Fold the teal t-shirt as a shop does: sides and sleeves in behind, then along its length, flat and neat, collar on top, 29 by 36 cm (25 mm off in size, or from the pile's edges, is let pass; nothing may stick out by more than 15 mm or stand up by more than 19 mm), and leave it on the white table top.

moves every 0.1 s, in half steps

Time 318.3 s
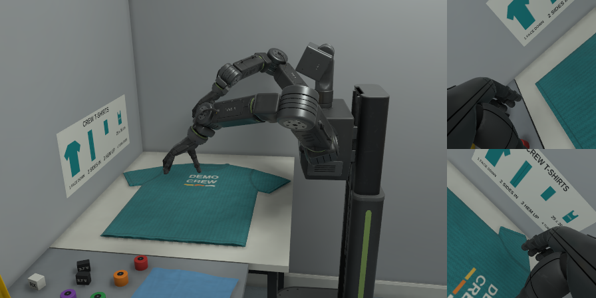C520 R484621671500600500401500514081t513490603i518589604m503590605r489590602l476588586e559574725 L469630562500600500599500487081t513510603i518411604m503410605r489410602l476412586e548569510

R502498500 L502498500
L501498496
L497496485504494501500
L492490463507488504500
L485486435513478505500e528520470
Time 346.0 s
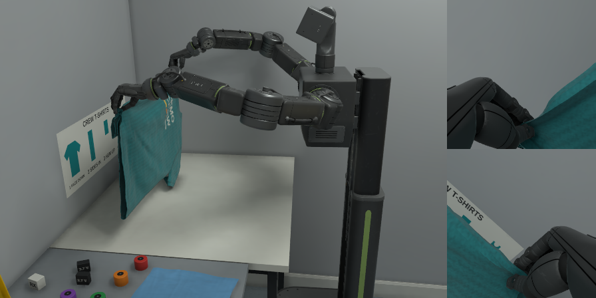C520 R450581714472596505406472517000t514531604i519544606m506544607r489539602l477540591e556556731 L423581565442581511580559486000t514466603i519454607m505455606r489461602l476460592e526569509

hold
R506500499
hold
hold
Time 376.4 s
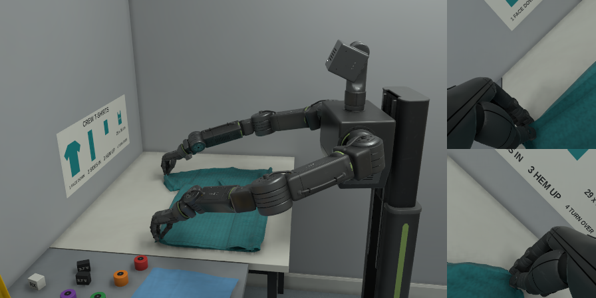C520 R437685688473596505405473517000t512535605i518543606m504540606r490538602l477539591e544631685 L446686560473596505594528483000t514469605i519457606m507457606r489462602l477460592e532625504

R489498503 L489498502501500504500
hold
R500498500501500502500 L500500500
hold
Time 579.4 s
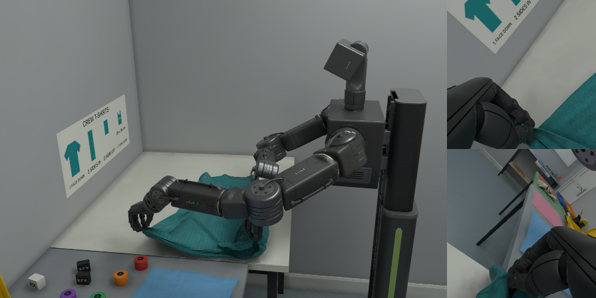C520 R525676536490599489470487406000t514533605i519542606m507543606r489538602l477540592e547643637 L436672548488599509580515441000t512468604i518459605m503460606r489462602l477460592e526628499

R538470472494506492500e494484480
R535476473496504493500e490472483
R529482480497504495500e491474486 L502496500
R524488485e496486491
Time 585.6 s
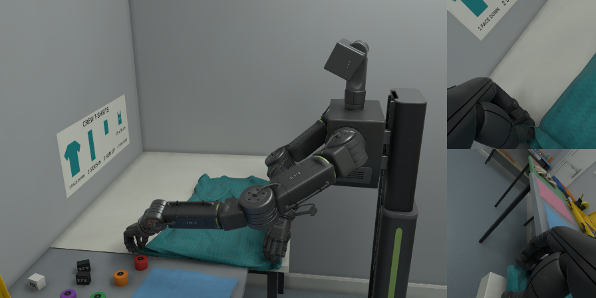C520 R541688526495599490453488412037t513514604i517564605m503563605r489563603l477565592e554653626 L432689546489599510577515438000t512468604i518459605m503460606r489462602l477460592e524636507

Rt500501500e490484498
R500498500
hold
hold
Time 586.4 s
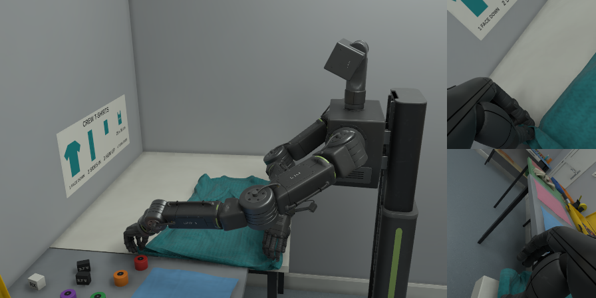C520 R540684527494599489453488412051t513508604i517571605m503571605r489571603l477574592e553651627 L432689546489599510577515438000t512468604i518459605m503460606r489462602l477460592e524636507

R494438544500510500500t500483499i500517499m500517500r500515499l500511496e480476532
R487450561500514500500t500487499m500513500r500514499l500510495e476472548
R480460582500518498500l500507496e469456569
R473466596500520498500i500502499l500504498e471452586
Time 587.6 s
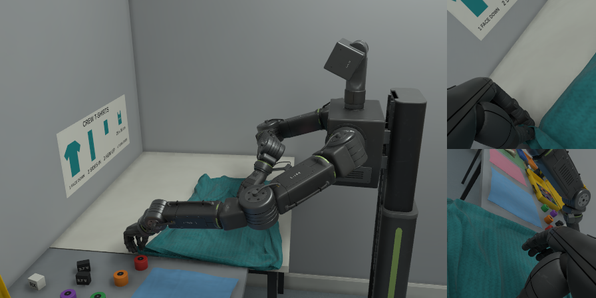C520 R524669573492599492431489428081t513490603i517589604m503589605r489590602l477588586e550636671 L432689546489599510577515438000t512468604i518459605m503460606r489462602l477460592e524635507

R473496639501526496500
R475498636501530496500
R482502636503532497500e563484589
R484502636503534495500e566482584
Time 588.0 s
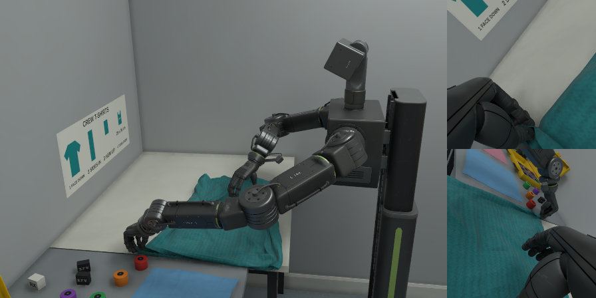C520 R518669598493600494420491440081t513490603i517589604m503589605r489590602l477588586e559635688 L432689546489599510577515438000t512468604i518459605m503460606r489462602l477460592e524636507

R485504638503536495500e570480578
R485506640503538495500e575482574
R487510641503538495500e575482565
R489510639503538495500
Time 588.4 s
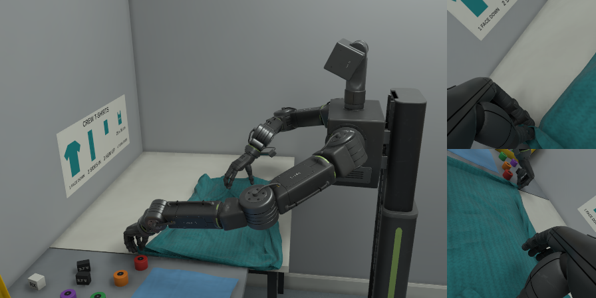C520 R515670620495600496410494458081t513490603i517589604m503589605r489590602l477588586e571632700 L432689546489599510577515438000t512468604i518459605m503460606r489462602l477460592e524636507

R492514638503538495500
R494514636503538495500
R497518633503538495500
R498520627501538496500
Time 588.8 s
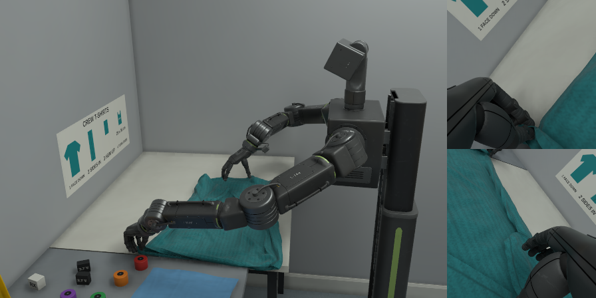C520 R513672639497600498403497475081t513490603i517589604m503589605r489590602l477588586e583629709 L432689546489599510577515438000t512468604i518459605m503460606r489462602l477460592e524636507

R502524620501538496500
R504526612503536497500
R506538596503532497500
R505548581502528499500
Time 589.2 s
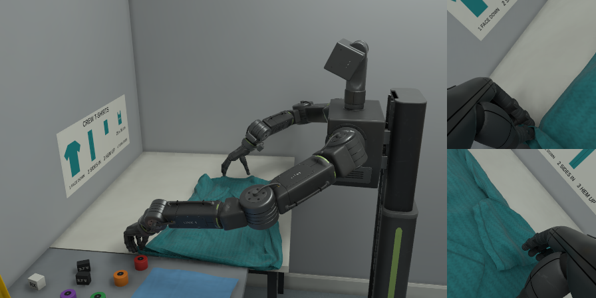C520 R513676658499600499400499495081t513490603i517589604m503589605r489590602l477588586e592629713 L432689546489599510577515438000t512468604i518459605m503460606r489462602l477460592e524636507

R506550561502522499500
R504546544502516500500
R504530526500510500500
hold
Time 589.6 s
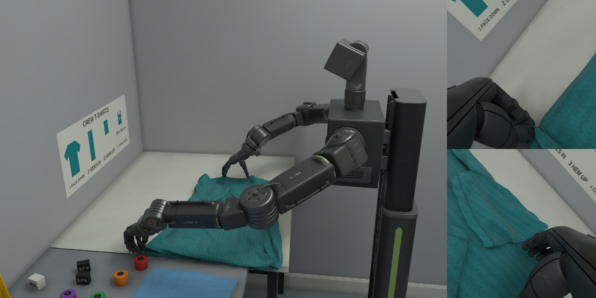C520 R513684669500600500400500507081t513490603i517589604m503589605r489590602l477588586e596631714 L432689546489599510577515438000t512468604i518459605m503460606r489462602l477460592e524636507

R503506503
hold
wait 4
R500498498
hold
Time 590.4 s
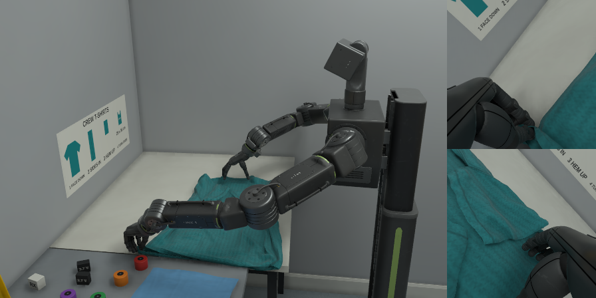C520 R513685669500600500400500508081t513490603i517589604m503589605r489590602l477588586e596631714 L432689546489599510577515438000t512468604i518459605m503460606r489462602l477460592e524636507

hold
hold
R500502500
R502508500
R502514500
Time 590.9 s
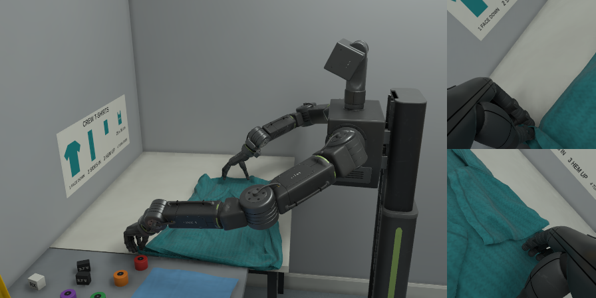C520 R513686669500600500400500508081t513490603i517589604m503589605r489590602l477588586e596631713 L432689546489599510577515438000t512468604i518459605m503460606r489462602l477460592e524636507

R502520500
R502522500
R502524500
R502520500
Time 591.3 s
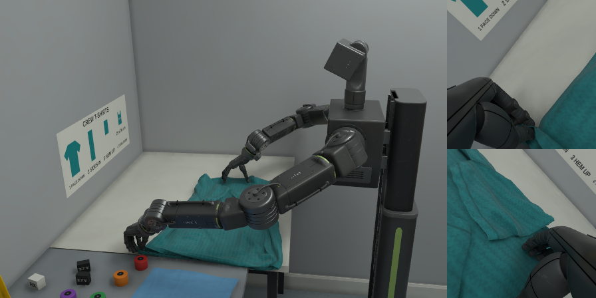C520 R513689669500600500400500508081t513490603i517589604m503589605r489590602l477588586e596633713 L432689546489599510577515438000t512468604i518459605m503460606r489462602l477460592e524636507

R502516500
hold
hold
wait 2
R502502500
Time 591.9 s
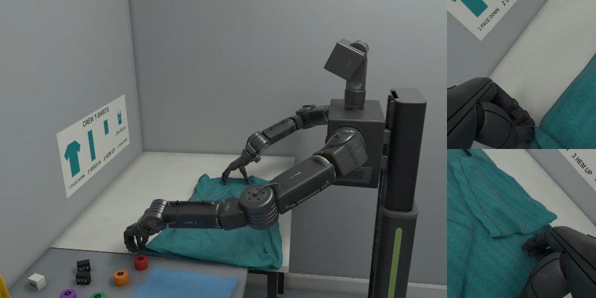C520 R513691669500600500400500508081t513490603i517589604m503590605r489590602l477588586e596633713 L432689546489599510577515438000t512468604i518459605m503460606r489462602l477460592e524636507

R504502501501500502500 L502496500
R503502503501500504500m501500501
R503502503501500504500 L502494500
R502502507
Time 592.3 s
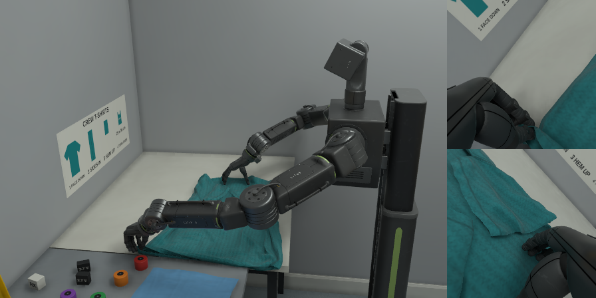C520 R513691669498600500400498508081t513489603i517589604m504590606r489590602l477588586e597634713 L432688546489599510577515438000t512468604i518459605m503460606r489462602l477460592e524636507

R504502509
R503502515 L501498502
R503502521 L501498504
R502502527m499499499 L500496508
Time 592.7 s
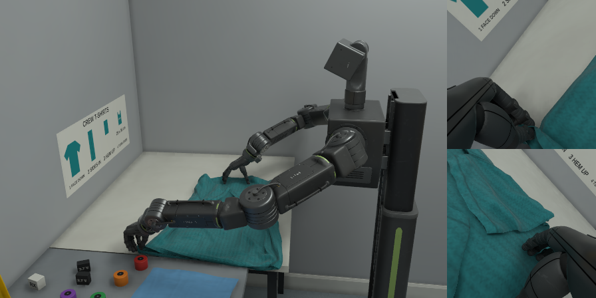C520 R513691671498600500400498508081t513489603i517589604m504590606r489590602l477588586e598633713 L431688546489599510577515438000t512468604i518459605m503460606r489462602l477460592e524635507

R503502532 L502496511
R504500536 L501496515
R504500536 L502498517
R504500536t499501500 L502498519
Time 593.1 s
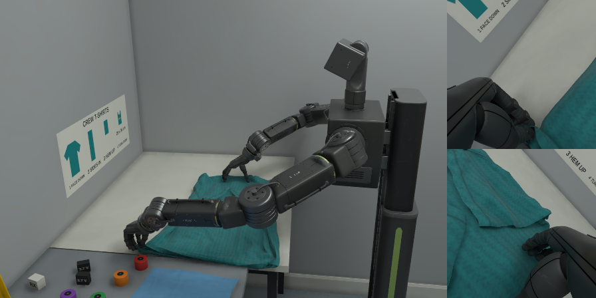C520 R513691676498600500400498508081t513489603i517589604m504589605r489590602l477588586e600632714 L431688548489599510577515438000t512468604i518459605m503460606r489462602l477460592e523635508

R503500538t498501500m499500501 L503498523
R503500538 L502498525
R504500536 L503498530
R504500536 L503498532
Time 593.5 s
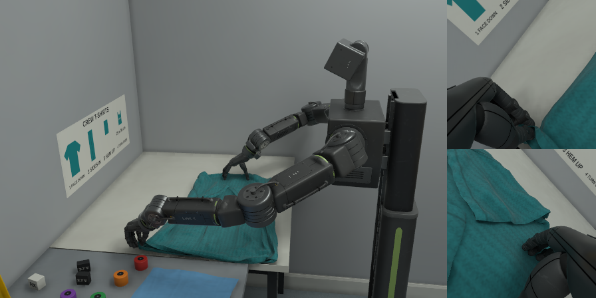C520 R513691682498600500400498508081t513490603i517589604m504590605r489590602l477588586e603630715 L431688552489599510577515438000t512468604i518459605m503460606r489462602l477460592e523635510

R504500536t499500500 L504498534
R504500536 L503498538e491494519
R504500536 L505498540
R504500534m499498500 L505498540
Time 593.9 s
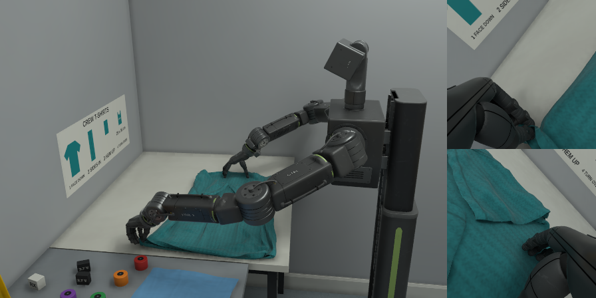C520 R513691687498600500400498508081t512490603i517589604m504590605r489590602l477588586e605629716 L431688558489599510577515438000t512468604i518459605m503460606r489462602l477460592e521635512

R503500530 L504498536
R503500521 L503498530
R502500517 L505498524
Rt500501500
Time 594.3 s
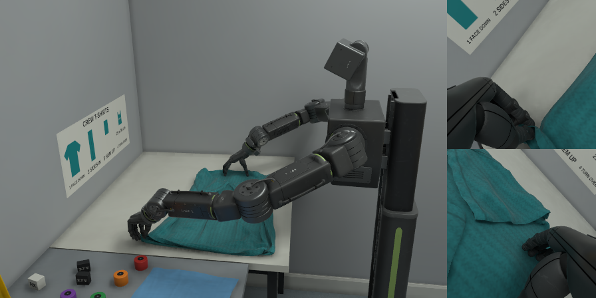C520 R514691692498600500400498508081t512489603i517589604m503589605r489590602l477588586e606628716 L431688563489599510577515438000t512468604i518459605m503460606r489462602l477460592e521635515

Rm499500501 L502498507
hold
Rt500501500
Rm499500500
Rt500499500
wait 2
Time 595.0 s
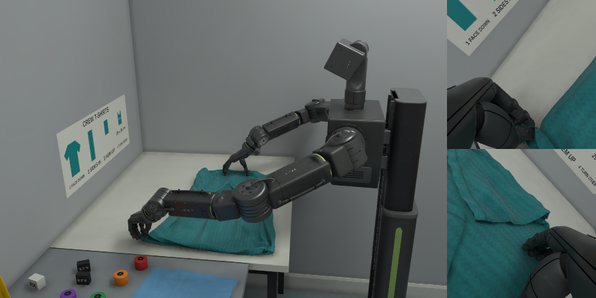C520 R514691692497600500400497508081t513489603i517589604m503590606r489590602l477588586e606628716 L431688564489599510577515438000t512468604i518459605m503460606r489462602l477460592e520635515

L502498499
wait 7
Rm500500499
hold
hold
hold
Rt500501500
Rm500500501
hold
Rt501502500
hold
hold
Rt500502500
hold
Rt500502500
hold
hold
hold
Rt499500500
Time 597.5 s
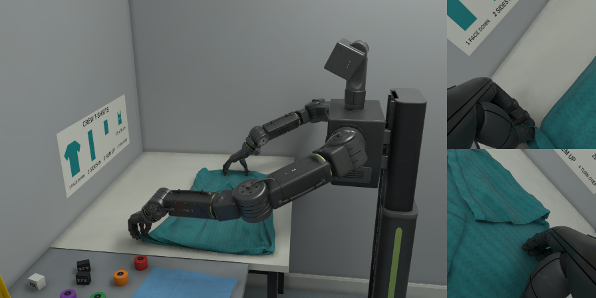C520 R514691692497600500400497508081t513493603i517589604m503590605r489590602l477588586e606628716 L431688564489599510577515438000t512468604i518459605m503460606r489462602l477460592e520635515

hold
hold
Rt500499501
Rt500497500
Rt500497500
hold
Rt500498499
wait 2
Rt500500501
hold
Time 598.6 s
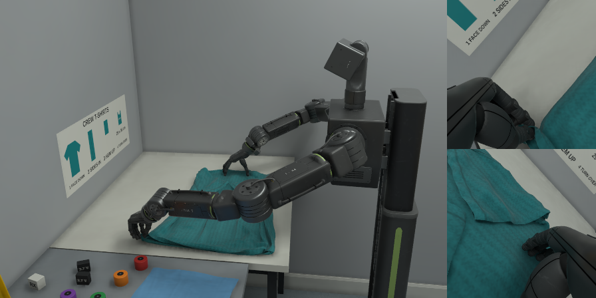C520 R514691692497600500400497508081t513489602i517589604m503590605r489590602l477588586e606628716 L431688564489599510577515438000t512468604i518459605m503460606r489462602l477460592e520635515

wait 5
Rt499500500
hold
hold
L505492497500504502500
L510484494501508502500
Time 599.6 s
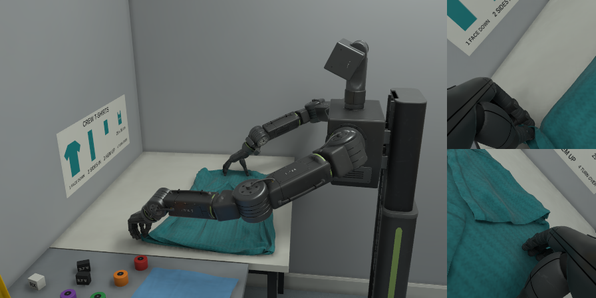C520 R514691692498600500400498508081t513489603i517589604m503590605r489590602l477588586e606628716 L431688564488599510576515437000t512468604i518459605m503460606r489462602l477460592e520635515

L515476489501514502500
L519468488503518503500
L526462486505522503500
L531458483505526505500
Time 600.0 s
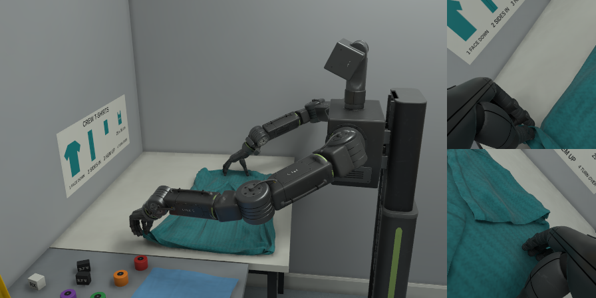C520 R514691692498600500400498508081t513489603i517589604m503590605r489590602l477588586e606628716 L434683562488599512570517431000t512468604i518459605m503460606r489462602l477460592e522634510

L535462482507530506500
L538466480507532506500
L540470481509532504500
L542474481509532504500
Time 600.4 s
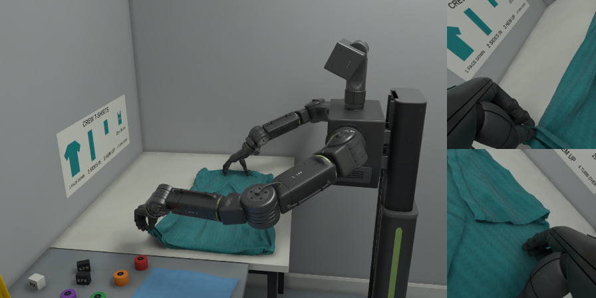C520 R514691692498600500400498508081t513489603i517589604m503590605r489590602l477588586e606628716 L439678560487598517557522421000t512468604i518459605m503460606r489462602l477460592e525634504

L543478482509532504500
L545480482509530504500
L545486482509530504500
L547490483509530504500
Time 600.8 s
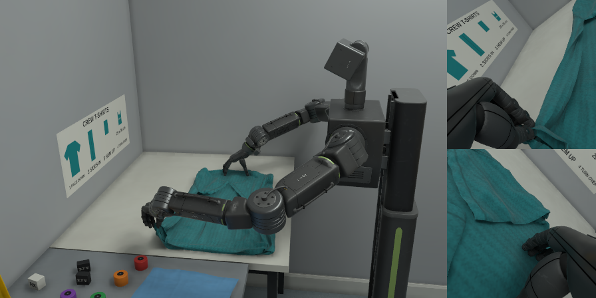C520 R514691692498600500400498508081t513489603i517589604m503590605r489590602l477588586e606628716 L446675557488596524543527414000t512468604i518459605m503460606r489462602l477460592e529635499

Rt500501500 L547496483510532502500e515504481
L549500483510532502500
L546504486510530502500
L542506488508526502500i497518491
